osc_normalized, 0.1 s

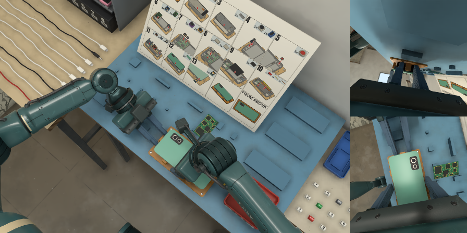R 428 131 39, 0 33 -94, 100 0 0, 83. L 429 226 22, 0 -82 -58, 100 0 0, 26. Base. Camera 260 39 861, 27 21 -94, 63 -78 1

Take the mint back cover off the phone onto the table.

[0.000, -0.002, -0.001, -0.005, -0.002, 0.000, 0.14, 0.000, 0.000, 0.000, 0.000, 0.000, 0.000, 0.53, 0.000, 0.000, 0.000]
